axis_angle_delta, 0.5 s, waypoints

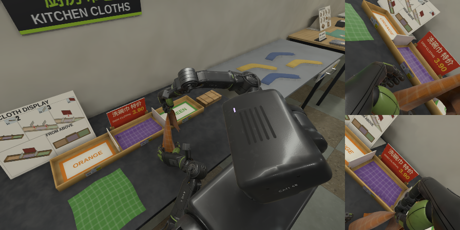R 494 -90 258, -1 1 -100, 98 19 0, 0, tips 15 34 123, 21 44 123, 5 45 124, -12 47 121, -28 49 110. L 429 -52 88, 78 -55 -32, -51 -84 20, 64, tips 15 -8 124, 21 -86 125, 4 -86 125, -12 -87 122, -27 -89 109. Base. Camera -4 252 764, 59 -45 -66, -62 -79 -2

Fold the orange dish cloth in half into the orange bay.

right position: 0.0 0.0 0.1; thumb: 0.1 0.4 -0.1; index: -0.1 -0.4 -0.2; middle: 0.0 -0.1 -0.1; ring: 0.0 0.1 0.0; little: 0.0 0.0 0.0
left position: 1.4 -1.1 -0.6; rotation: -0.25 0.90 -0.36 0.1; thumb: 0.0 0.0 0.0; index: 0.0 0.0 0.0; middle: 0.0 0.0 0.0; ring: 0.0 0.0 0.0
base: 0.0 0.1 0.0
